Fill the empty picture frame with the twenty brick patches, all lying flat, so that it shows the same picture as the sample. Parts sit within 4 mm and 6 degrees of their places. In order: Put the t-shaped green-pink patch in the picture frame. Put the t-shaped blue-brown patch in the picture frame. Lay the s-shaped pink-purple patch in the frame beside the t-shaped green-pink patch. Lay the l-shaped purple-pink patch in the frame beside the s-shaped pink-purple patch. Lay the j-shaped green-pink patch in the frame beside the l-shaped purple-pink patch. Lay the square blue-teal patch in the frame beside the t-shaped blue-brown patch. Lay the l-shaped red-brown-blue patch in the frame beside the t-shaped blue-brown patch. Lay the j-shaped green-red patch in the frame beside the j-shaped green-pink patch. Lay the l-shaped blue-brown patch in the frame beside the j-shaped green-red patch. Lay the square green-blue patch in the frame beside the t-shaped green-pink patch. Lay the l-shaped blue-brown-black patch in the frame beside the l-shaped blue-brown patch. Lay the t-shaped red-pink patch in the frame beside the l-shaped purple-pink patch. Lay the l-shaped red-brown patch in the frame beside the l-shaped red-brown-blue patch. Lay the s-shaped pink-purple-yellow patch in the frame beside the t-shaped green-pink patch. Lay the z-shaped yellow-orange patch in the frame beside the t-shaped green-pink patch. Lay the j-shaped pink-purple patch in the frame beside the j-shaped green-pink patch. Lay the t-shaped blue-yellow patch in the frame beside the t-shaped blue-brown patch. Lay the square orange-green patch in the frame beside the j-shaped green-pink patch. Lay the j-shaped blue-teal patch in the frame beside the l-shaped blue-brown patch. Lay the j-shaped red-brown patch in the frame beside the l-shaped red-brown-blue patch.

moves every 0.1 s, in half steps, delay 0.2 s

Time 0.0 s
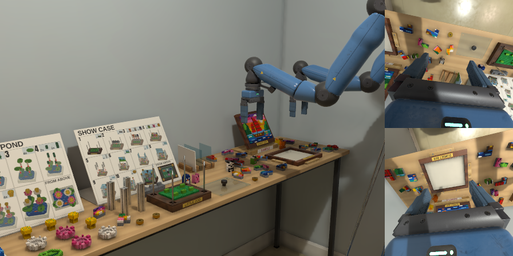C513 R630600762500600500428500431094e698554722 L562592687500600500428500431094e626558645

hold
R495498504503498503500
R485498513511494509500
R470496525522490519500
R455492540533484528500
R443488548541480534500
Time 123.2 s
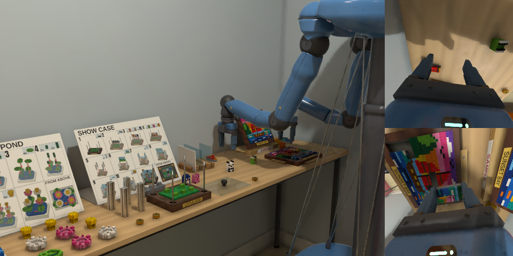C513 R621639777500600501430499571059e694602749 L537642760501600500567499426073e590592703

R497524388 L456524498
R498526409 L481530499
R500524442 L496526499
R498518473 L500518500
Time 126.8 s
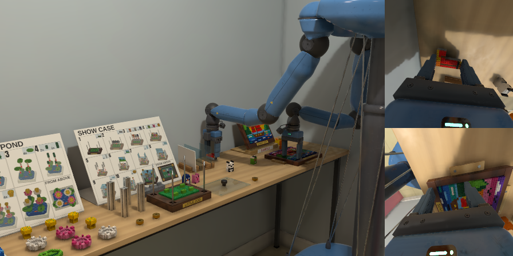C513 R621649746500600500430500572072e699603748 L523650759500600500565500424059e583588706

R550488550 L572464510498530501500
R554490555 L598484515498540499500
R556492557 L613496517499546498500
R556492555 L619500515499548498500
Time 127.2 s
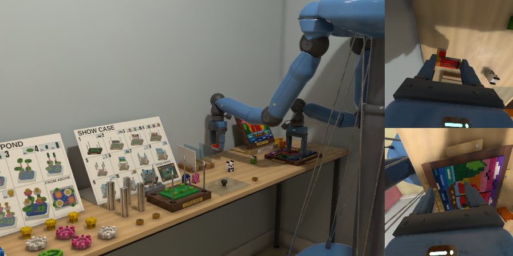C513 R631645757500600500430500572072e709602746 L535639761499600500552500414059e592593703

R554492555 L619500515500550500500
R554490555 L620500517500550500500
R554490555 L620502517499550498500
R554492555 L620502517499550498500
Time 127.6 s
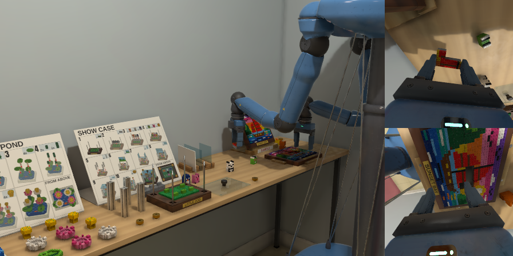C513 R641643768500600500431500572072e715601742 L558638764499600500521500402059e602597699

R554492557 L620502517499548498500
R554492557 L620502517499548498500
R554492557 L620506517501550498500
R554492557 L618512520501550498500
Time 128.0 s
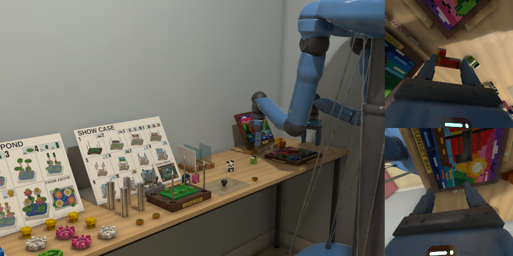C513 R655641781500600500431500572072e716599732 L588639768499600499479499402059e614600694

R554492557 L618514520500548500500
R552492558 L618516518500546500500
R552492556 L601520516499542498500
R549492552 L579524512499534498500
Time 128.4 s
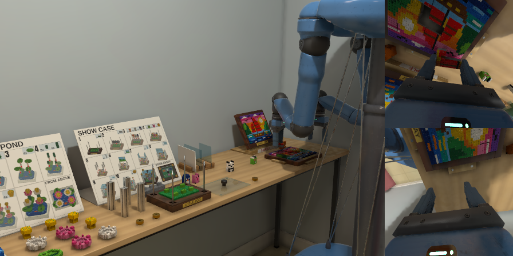C513 R666639792500600500430500572072e711600729 L611641771499600500448499415059e618600694

R537494539 L548520507501520498500
R522496527 L520516505
R510496514
R503498503 L500502500500500500500
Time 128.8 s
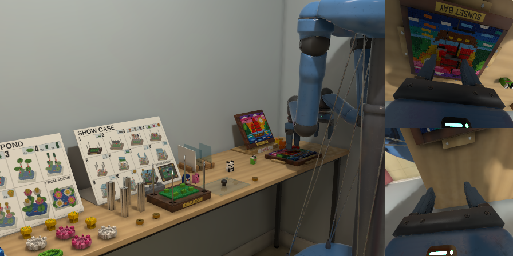C513 R676638803500600500430500572072e704601731 L629645774499600500428500430059e622600695

hold
hold
hold
L500500500
L498504501500502500500
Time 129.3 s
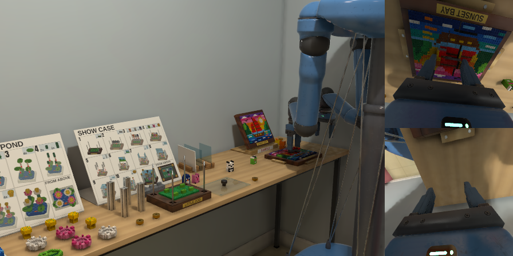C513 R677638805500600500430500572072e703601732 L629646774500600500428500431059e622600695

L498508501
L500510500
L500510500
L500510500
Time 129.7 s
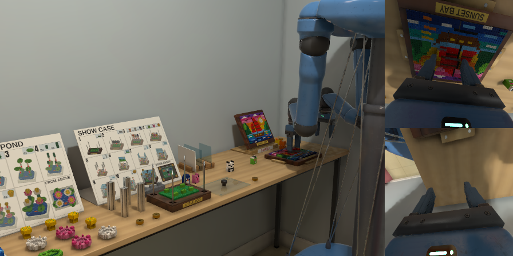C513 R677638805500600500430500572072e703601732 L629648774500600500427500431059e622600695

L500510500500498500500
L500510500
L500508500
hold
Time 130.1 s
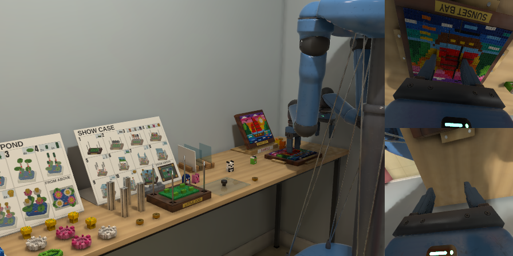C513 R677638805500600500430500572072e703601732 L629650774500600500428500431059e622600695

hold
L500498500500500500535
hold
hold
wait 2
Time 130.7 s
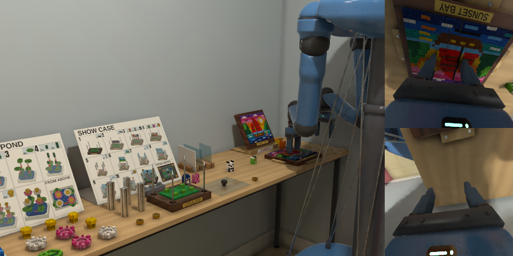C513 R677638805500600500430500572072e703601732 L629651774500600500428500431062e622600695

hold
hold
hold
hold
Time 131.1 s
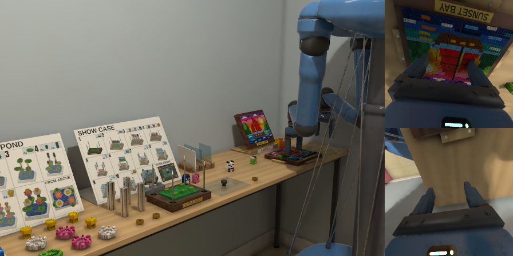C513 R677638805500600500430500572072e703601732 L629651774500600500428500431094e622600695

L500494500
L501488498
L500472485500512500500
L499456467500526500500
L496442445504544501500
L497434424509562502500
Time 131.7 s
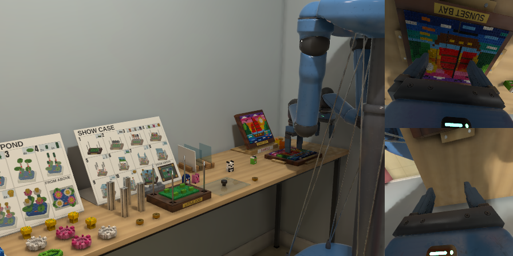C513 R677638805500600500430500572072e703601732 L629647773500600500425500434094e622600694

L497432418515570502500
L497434420521568502500
L497448434518556503500
L498466457512538505500
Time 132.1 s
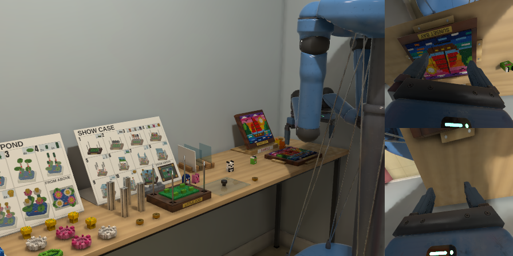C513 R677638805500600500430500572072e703601732 L628633758500600508404503471094e621602679

L500484479505520503500
L500494494
hold
L500500500
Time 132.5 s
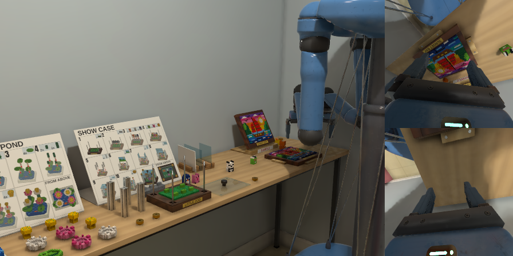C513 R677638805500600500430500572072e703601732 L628625748502598518400502502094e619602666

hold
hold
hold
hold
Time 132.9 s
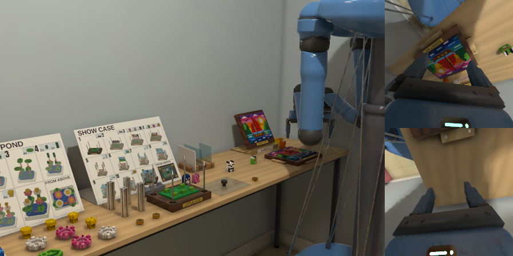C513 R677638805500600500430500572072e703601732 L628625748502598517400502502094e619602666

hold
hold
hold
hold
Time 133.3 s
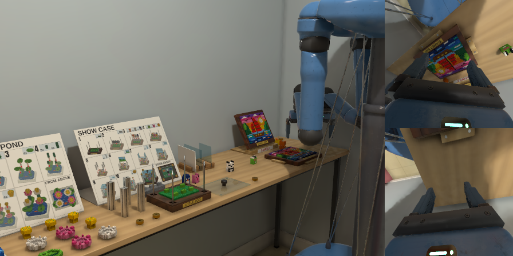C513 R677638805500600500430500572072e703601732 L628625748502598517400502502094e619602666

hold
hold
hold
hold
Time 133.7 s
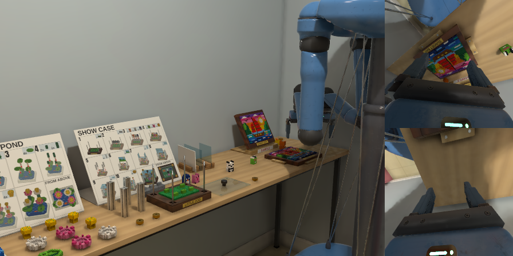C513 R677638805500600500430500572072e703601732 L628625748502598517400502502094e619602666

done
